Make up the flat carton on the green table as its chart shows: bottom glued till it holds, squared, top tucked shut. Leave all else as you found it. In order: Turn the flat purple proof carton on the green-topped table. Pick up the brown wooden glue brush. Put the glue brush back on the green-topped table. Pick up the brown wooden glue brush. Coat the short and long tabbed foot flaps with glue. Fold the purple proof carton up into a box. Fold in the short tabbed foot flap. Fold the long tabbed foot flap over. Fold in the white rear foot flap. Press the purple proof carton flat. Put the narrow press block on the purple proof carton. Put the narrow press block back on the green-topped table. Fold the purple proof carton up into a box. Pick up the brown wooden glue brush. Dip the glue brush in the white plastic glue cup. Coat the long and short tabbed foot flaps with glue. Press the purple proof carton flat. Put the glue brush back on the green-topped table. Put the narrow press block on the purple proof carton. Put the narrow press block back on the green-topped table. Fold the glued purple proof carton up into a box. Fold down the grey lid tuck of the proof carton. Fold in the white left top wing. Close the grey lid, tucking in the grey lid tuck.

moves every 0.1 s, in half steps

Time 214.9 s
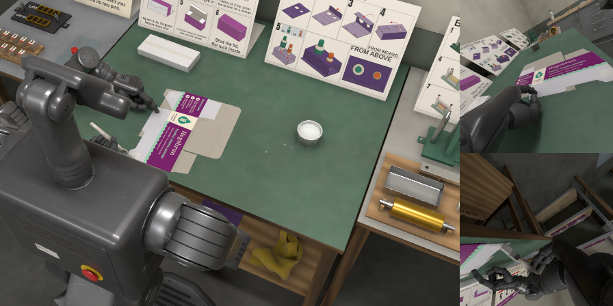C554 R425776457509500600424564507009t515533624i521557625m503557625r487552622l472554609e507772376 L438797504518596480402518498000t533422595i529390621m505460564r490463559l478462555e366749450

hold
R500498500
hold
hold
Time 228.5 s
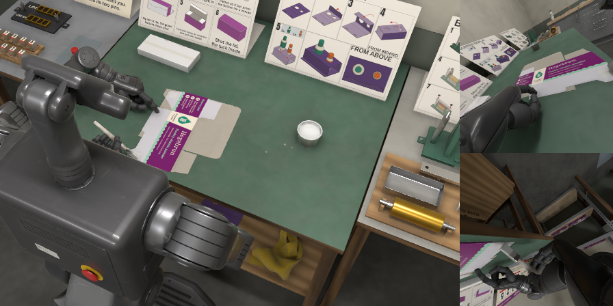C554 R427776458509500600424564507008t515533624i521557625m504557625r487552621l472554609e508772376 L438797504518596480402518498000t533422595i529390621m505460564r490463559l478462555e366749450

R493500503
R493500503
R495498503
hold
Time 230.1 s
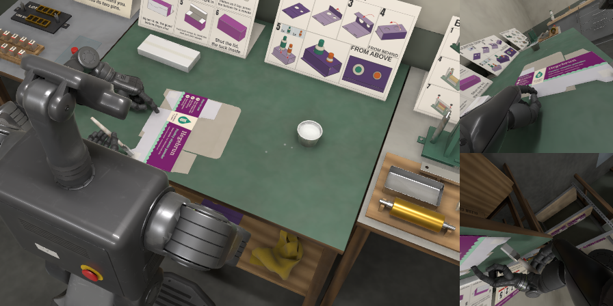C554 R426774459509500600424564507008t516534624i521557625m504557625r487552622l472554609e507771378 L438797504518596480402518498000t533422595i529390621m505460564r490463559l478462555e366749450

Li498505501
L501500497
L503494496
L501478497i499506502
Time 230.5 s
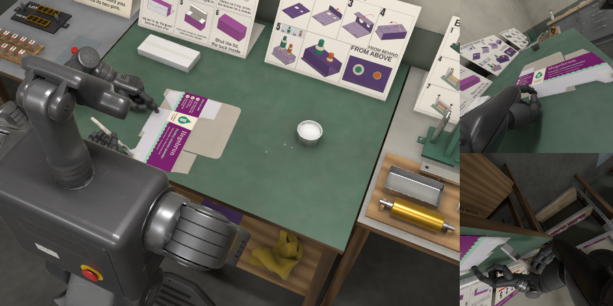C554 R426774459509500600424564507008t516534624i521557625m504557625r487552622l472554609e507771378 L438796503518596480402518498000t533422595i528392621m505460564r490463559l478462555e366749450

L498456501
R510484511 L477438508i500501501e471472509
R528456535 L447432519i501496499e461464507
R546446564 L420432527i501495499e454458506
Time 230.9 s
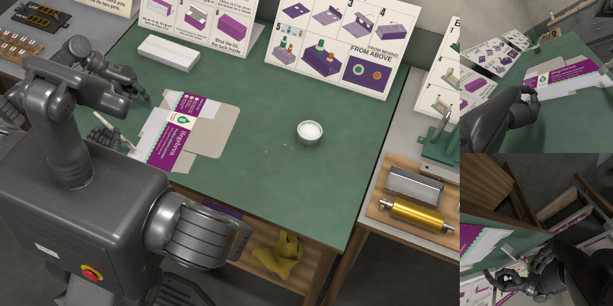C554 R429769463509500600424564507008t516534624i521557625m504557625r487552622l472554609e508770381 L431785506517597481401517498000t533422595i528393622m505460564r490463559l478462555e361745452

R553460588 L411434531
R554482600 L407436533
R552490606 L409436532500500500500
R552490604 L408434530
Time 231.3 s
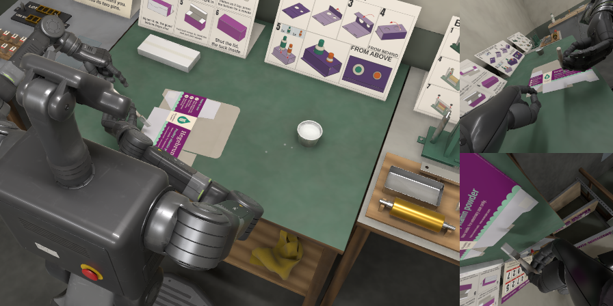C554 R438766482509500600424564507008t516534624i521557625m504557625r487552622l472554609e514762391 L414774512517597481402517497000t533422595i528390622m505460564r490463559l478462555e354737453

R554490605 L408434530
R543490581 L427446524
R525494543 L461470512
R508496512
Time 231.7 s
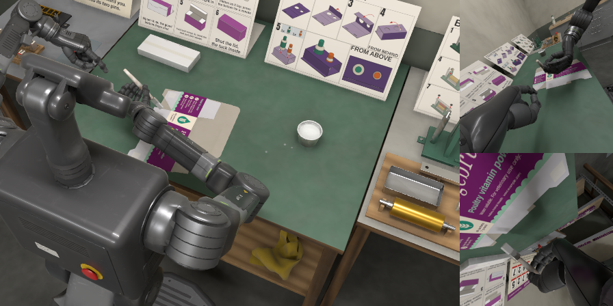C554 R445765496509500600424564507008t516534624i521557625m504557625r487552622l472554609e517755398 L402765517518597481402517497000t533422595i528390622m505460564r490463559l478462555e351731455

Rt501514495
hold
hold
hold
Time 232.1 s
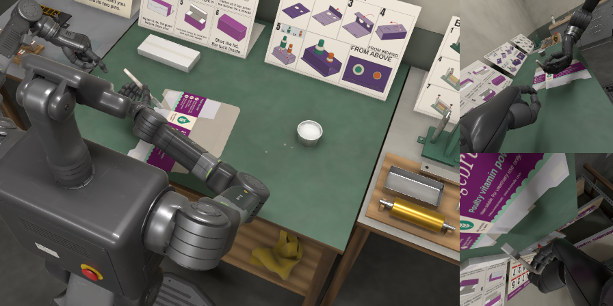C554 R445764496509500600424564507008t515534624i521557625m504557625r487552622l472554609e518754398 L402765516517597481401517497000t533422595i528390622m505460564r490463559l478462555e351731455

R498498496
R497498495
hold
hold
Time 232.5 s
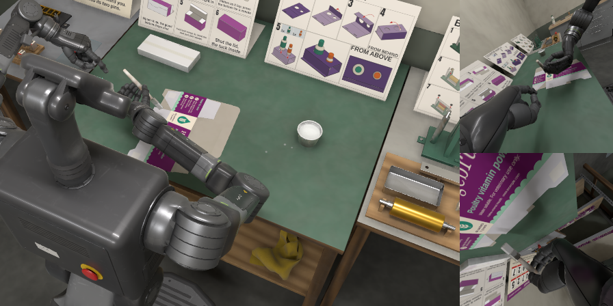C554 R445764495509500600424564507008t515534624i521557625m504557625r487552622l472554609e517755398 L402765516517597481401517497000t533422595i528390622m505460564r490463559l478462555e351731455

hold
R518508538
R533518579
R546526606
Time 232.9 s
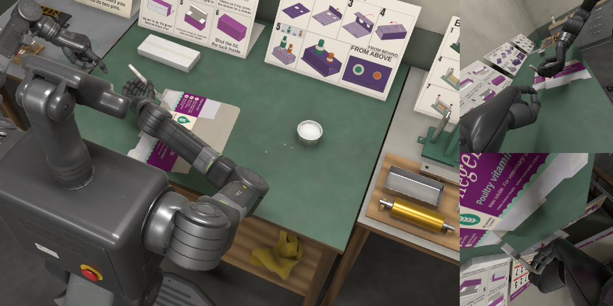C554 R448767505509500600424564507008t515534624i521557625m504557625r487552622l472554609e517752401 L402765516517597481401517497000t533422595i528390622m505460564r490463559l478462555e351731455

R540528598
R535532574e486456540
R523532544e490464531
R513526518e495478518
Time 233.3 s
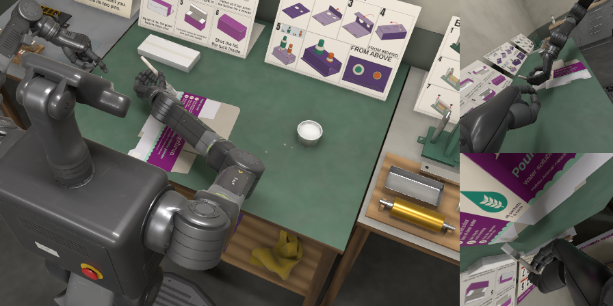C554 R454773518509500600424564507008t515534624i521557625m504557625r487552622l472554609e515744408 L402766516517597481401517497000t533422595i528390622m505460564r490463559l478462555e351731455

R504518505e495490509
R502510499e496494506
R501508497e496494506
R499504498r501499499e496492506
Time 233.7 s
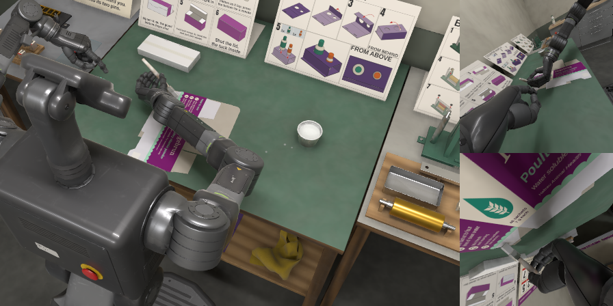C554 R454776519509500600424564507008t515534624i521557625m504557625r487552622l472554609e514743409 L402766516517597481401517497000t533422595i528390622m505460564r490463559l478462555e351731455

R496502500e493492508
R496498500
R493498499
R493498499
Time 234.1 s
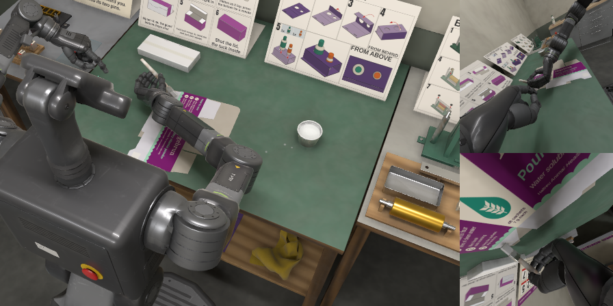C554 R453776519509500600424564507008t515534624i521557625m504557625r488552622l472554609e514742410 L402766516517597480401517497000t533422595i528390622m505460564r490463559l478462555e351731455

R493498499
R493498499
R493498499
R494498501
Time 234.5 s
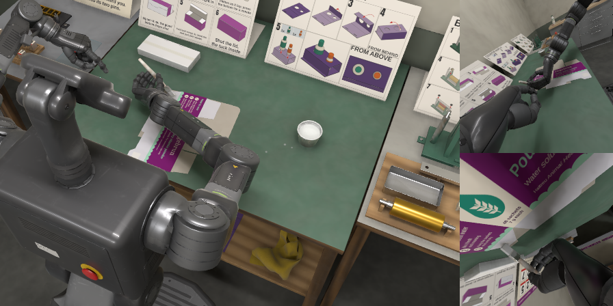C554 R452776519509500600424564507008t515534624i521557625m504557625r488552622l472554609e512742411 L402766516517597481401517497000t533422595i528390622m505460564r490463559l478462555e351731455

R496498500
R494498501
R493498499
R493496499
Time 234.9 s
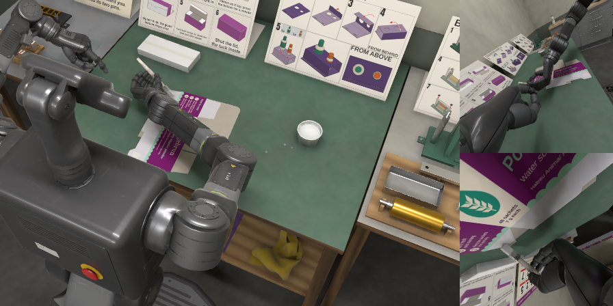C554 R450777520509500600424564507008t515534624i521557625m504557625r488552622l472554609e511742411 L402766516517597481401517497000t533422595i528390622m505460564r490463559l478462555e351731455

R496496500
R494498501
R494498501
R495492498
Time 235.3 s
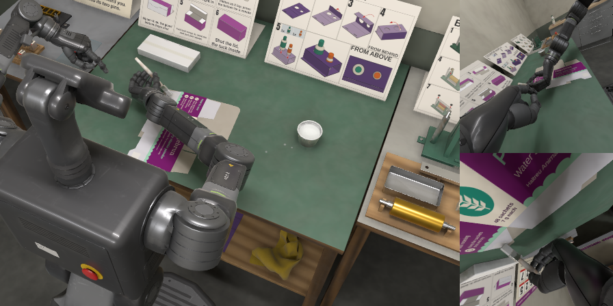C554 R449777520509500600424564507008t515534624i521557625m504557625r488552622l472554609e509742412 L402766516517597481401517497000t533422595i528390622m505460564r490463559l478462555e351731455

R499486498
R499484498
R503484496
R511488490
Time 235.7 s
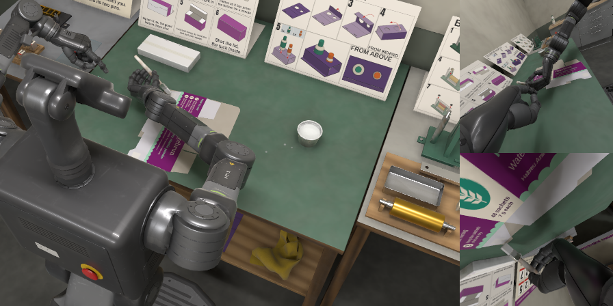C554 R449774520509500600424564507008t515534624i521557625m504557625r488552621l472554609e510741412 L402766516517597480401517497000t533422595i528390622m505460564r490463559l478462555e351731455

R521492483
R527496478
R525498479
R518502487
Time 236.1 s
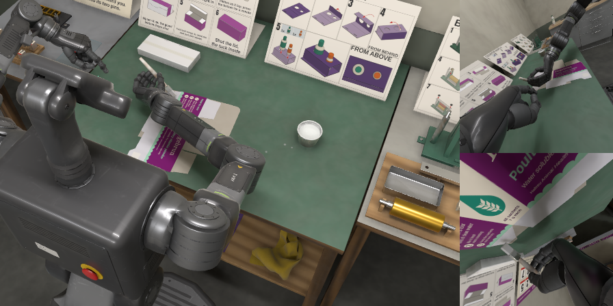C554 R454774517509500600424564507008t515534624i521557625m504557625r488552621l472554609e515742410 L402765516517597481401517497000t533422595i528390622m505460564r490463559l478462555e351731455

R508506494
R501508497
R498510496
R496506497
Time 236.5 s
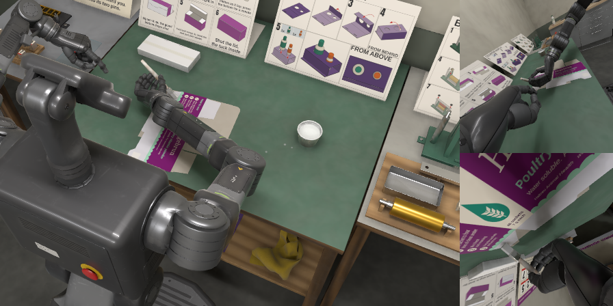C554 R454776517509500600424564507008t515534624i521557625m504557625r488552621l472554609e516743409 L402766516517597480401517497000t533422595i528390622m505460564r490463559l478462555e351731455

R496502500
R496498500t503514496i499491497m500496498
R494498501
R494496501
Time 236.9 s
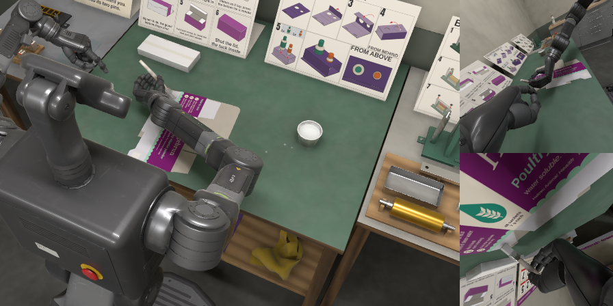C554 R453776517509500600424564507008t515534624i521557625m504556625r488552621l472554609e514743410 L402766516517597481401517497000t533422595i528390622m505460564r490463559l478462555e351731455

R494498501
R494498501
R493498499
R493496499
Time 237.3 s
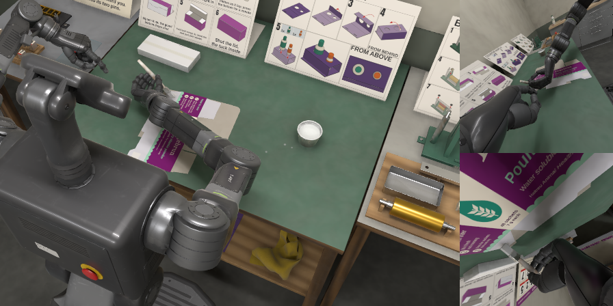C554 R451776518509500600424565507008t515534624i521557625m504556625r488551621l472554609e513743410 L402766516517597481401517497000t533422595i528390622m505460564r490463559l478462555e351731455

R495498498
R496498500r500501500
R494498501
R494496501
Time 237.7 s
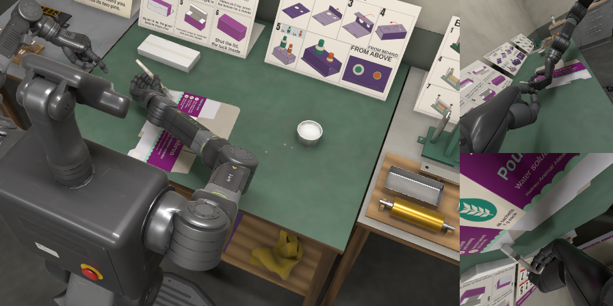C554 R450777518509500600424564507008t515534624i521557625m504556625r488552621l472554609e511743410 L402766516517597481401517497000t533422595i528390622m505460564r490463559l478462555e351731455

R494496501r500499500
R494498501
R493498499
R495492498
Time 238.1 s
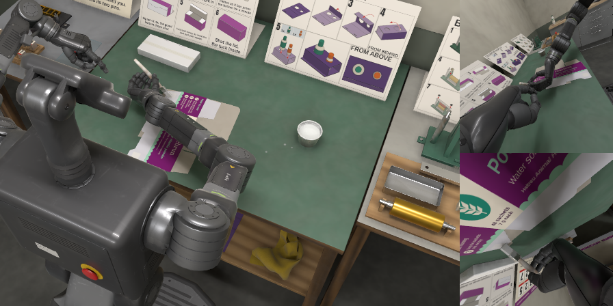C554 R448777519509500600424564507008t515534624i521557625m504556625r488552622l472554609e510743411 L402766516517597481401517497000t533422595i528390622m505460564r490463559l478462555e351731455

R499486498
R501484497
R503486496
R511490490
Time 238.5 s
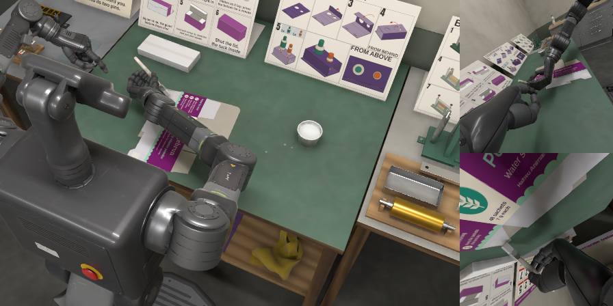C554 R448774519509500600424564507008t516534624i521557625m504556625r488551621l472554609e511742411 L402766516517597480401517497000t533422595i528390622m505460564r490463559l478462555e351731455

R519492484
R525496479
R525498479
R517502485
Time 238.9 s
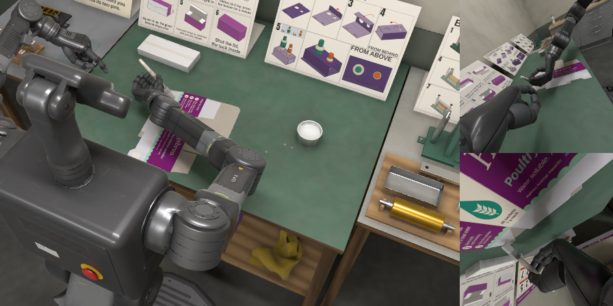C554 R453774515509500600424564507008t516534624i521557625m504556625r488551621l472554609e516742409 L402765516517597481401517497000t533422595i528390622m505460564r490463559l478462555e351731455

R508506494
R501510497
R501510497
R499506498t502514495m500498499r500499499
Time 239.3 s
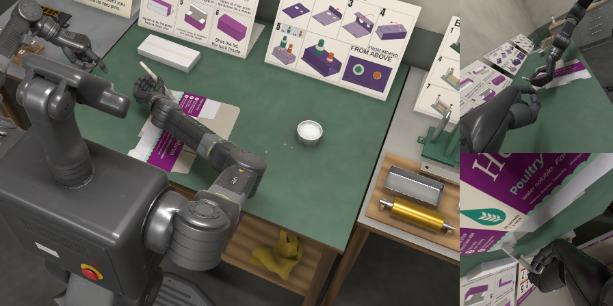C554 R453776515509500600424564507008t515534624i521557625m504556625r488551621l472554609e516744408 L402766516517597480401517497000t533422595i528390622m505460564r490463559l478462555e351731455

R497500499
R496498500
R494498501
R492498502
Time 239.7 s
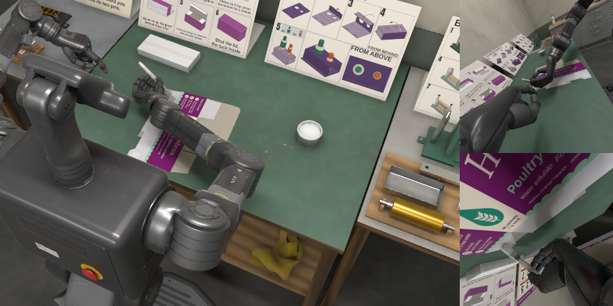C554 R452776516509500600424565507008t515534624i521557625m504557625r488552621l472554609e515744409 L402766516517597481401517497000t533422595i528390622m505460564r490463559l478462555e351731455

R491498500
R493498499
R495498498
R496498500
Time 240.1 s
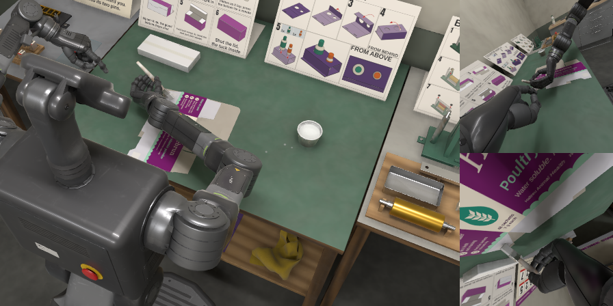C554 R451776516509500600424565507008t515534624i521557625m504557625r488552621l472554609e514744409 L402766516517597481401517497000t533422595i528390622m505460564r490463559l478462555e351731455

R494498501
R494496501
R493496499
R493496499
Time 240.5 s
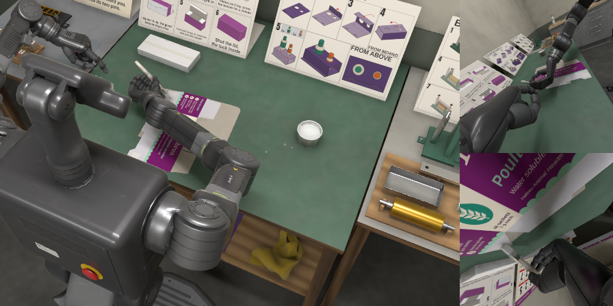C554 R449776517509500600424565507008t515534624i521557625m504557625r488551621l472554609e512744410 L402766516517597480401517497000t533422595i528390622m505460564r490463559l478462555e351731455

R494498501
hold
hold
hold
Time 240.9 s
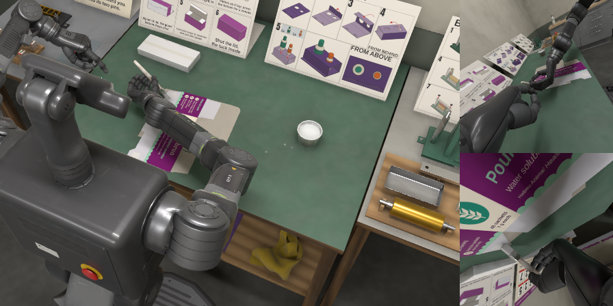C554 R449777517509500600424565507008t515534624i521557625m504557625r488551621l472554609e511744410 L402766516517597481401517497000t533422595i528390622m505460564r490463559l478462555e351731455

hold
hold
hold
R501496497
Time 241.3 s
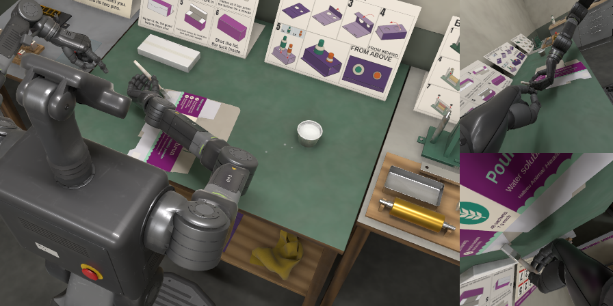C554 R449777517509500600424564507008t515534624i521557625m504557625r488551621l472554609e511744410 L402766516517597481401517497000t533422595i528390622m505460564r490463559l478462555e351731455

hold
hold
hold
R499498498
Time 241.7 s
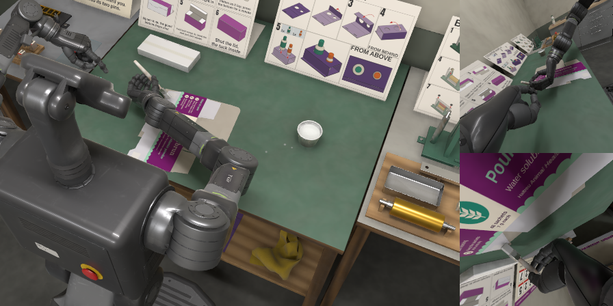C554 R449776517509500600424564507008t515534624i521557625m504557625r488551621l472554609e511744410 L402766516517597481401517497000t533422595i528390622m505460564r490463559l478462555e351731455

R497496499
R497492499
R497486499
R498484496t502513496i500490496r500501500
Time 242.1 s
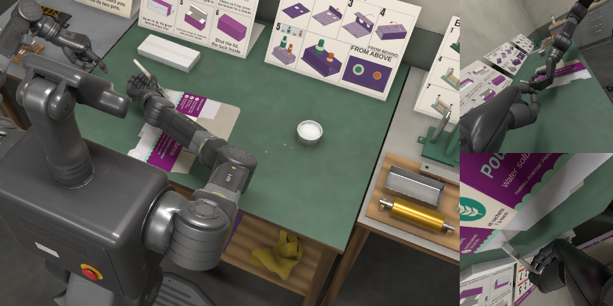C554 R448775517509500600424564507008t516534624i521557625m504557625r488551621l472554609e511743410 L402766516517597480401517497000t533422595i528390622m505460564r490463559l478462555e351731455

R500480496
R508470489
R516454483499502503500
R532446469499508507500
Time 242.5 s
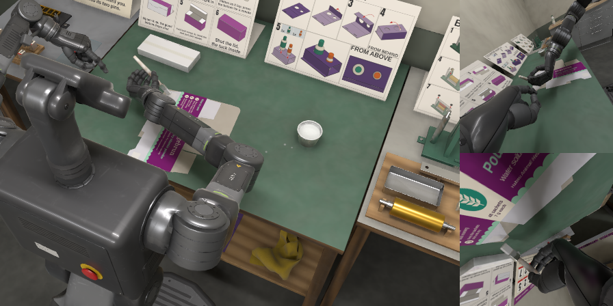C554 R450769515510500600423564507008t515534624i521557625m504557625r488552621l472554609e515741411 L402766516517597480401517497000t533422595i528390622m505460564r490463559l478462555e351731455

R539444457500514513500
R549454446499522521500
R554460441499526525500
R559466437498530528500
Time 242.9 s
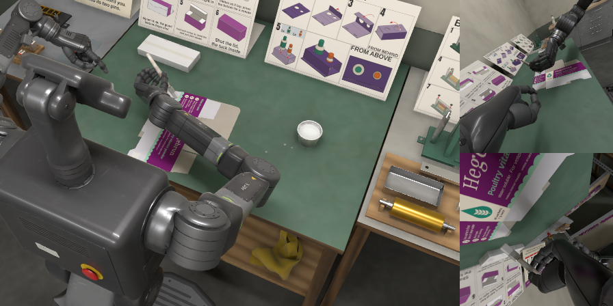C554 R460761505523504597417553517008t515534624i521557625m504557625r488552621l472554609e524745404 L402765516517597480401517497000t533422595i528390622m505460564r490463559l478462555e351731455

R559466437498530528500
R559468434498530528500
R561468433498532528500
R561470433498532528500
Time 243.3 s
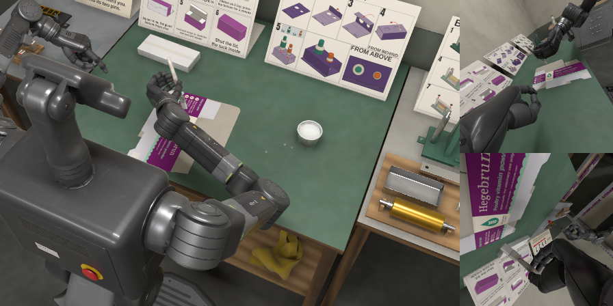C554 R471755493540512591414538533008t515534624i521557625m504557625r488552621l472554609e529753393 L402766516517597480401517497000t533422595i528390622m505460564r490463559l478462555e351731455

R559472437497530526500
R541480456497520517500
hold
R503498496
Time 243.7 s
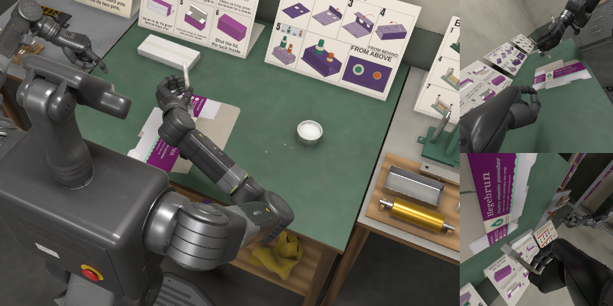C554 R478753486548518586414530542008t515534624i521557625m504557625r488552621l472554609e531757387 L402765516517597481401517497000t533422595i528390622m505460564r490463559l478462555e351731455

hold
hold
hold
R544494495501506506500
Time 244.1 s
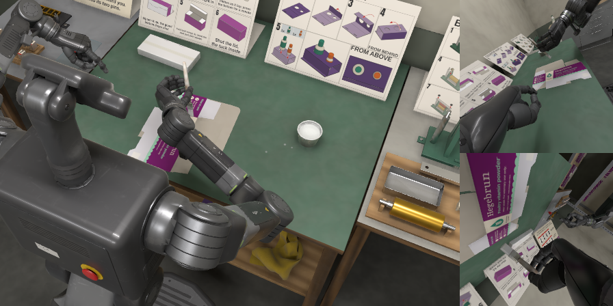C554 R478753486549518586415530542008t515534624i521557625m504557625r488552621l472554609e531757387 L402766516517597481401517497000t533422595i528390622m505460564r490463559l478462555e351731455

R585492493501512511500
R617490491498516514500
R615492490499516516500
R615492490499516516500
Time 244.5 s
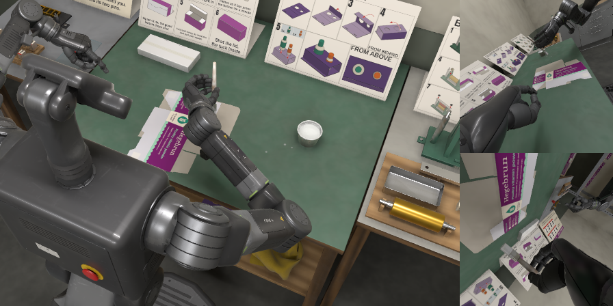C554 R499752484555524580417522551008t515534624i521557625m504557625r488552621l472554609e540755380 L402765516517597481401517497000t533422595i528390622m505460564r490463559l478462555e351731455

R612492489500516513500
R614490488498516514500
R614492488498516514500
R617494489498516514500
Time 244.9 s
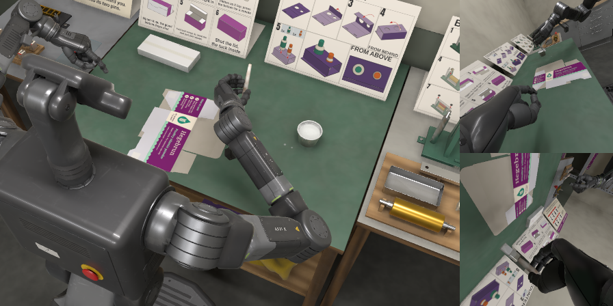C554 R521751482560530574420515559008t515534624i521557625m504557625r488552621l472554609e550751371 L402766516517597480401517497000t533422595i528390622m505460564r490463559l478462555e351731455

R615494490500516513500
R617492489500516513500
R614494488498516514500
R614492488498516514500
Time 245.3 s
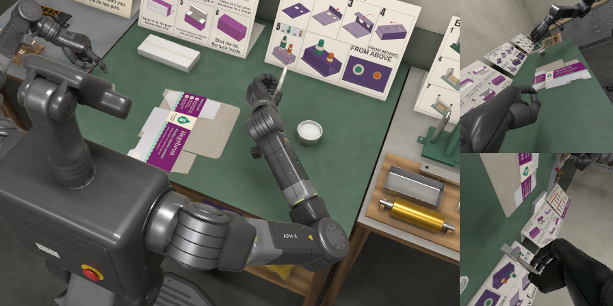C554 R543751480565537567426509567008t515534624i521557625m504557625r488552621l472554609e557746363 L402766516517597480401517497000t533422595i528390622m505460564r490463559l478462555e351731455

R615494485499516516500
R615494485499516516500
R613498486498516514500
R600508488499514512500
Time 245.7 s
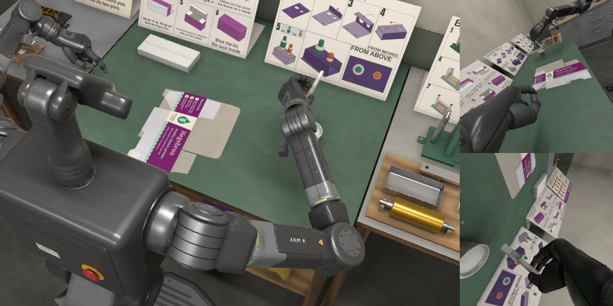C554 R565750478567544560433503574008t515534624i521557625m504557625r488552621l472554609e563739358 L402765516517597481401517497000t533422595i528390622m505460564r490463559l478462555e351731455

R583520489500512509500
R551536491501508506500
R526544494
R505550496
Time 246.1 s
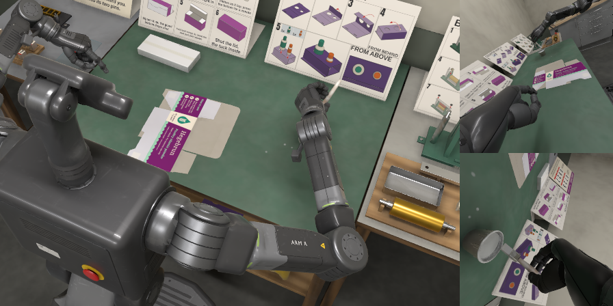C554 R574758477568547557436500577008t515534624i521557625m504557625r488552621l472554609e564739355 L402765516517597481401517497000t533422595i528390622m505460564r490463559l478462555e351731455

R501550497500500500500
R499544498
R501534497
R499528498
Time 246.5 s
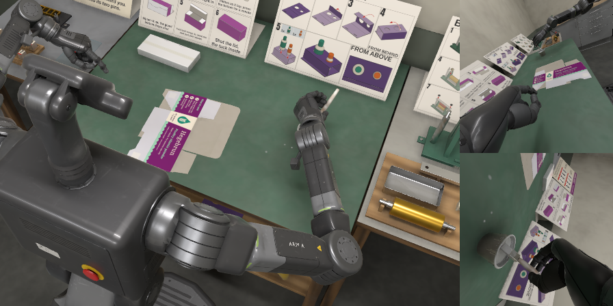C554 R574766477568547557436500577008t515534624i521557625m504557625r488552621l472554609e562742354 L402766516517597480401517497000t533422595i528390622m505460564r490463559l478462555e351731455

R499524498
R501516497
R504504498
R504498500t501514495i499490496
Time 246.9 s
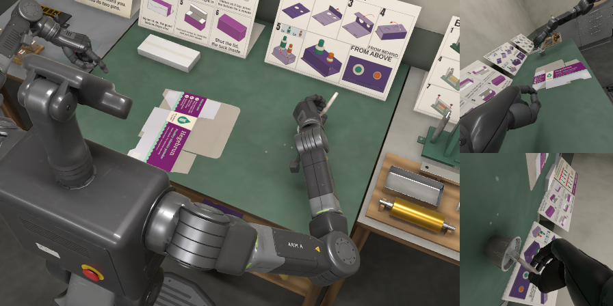C554 R574769477568547557436500577008t515534624i521557625m504557625r488552621l472554609e561744354 L402765516517597481401517497000t533422595i528390622m505460564r490463559l478462555e351731455

R505496502
R502486499
R499474498
R497464495
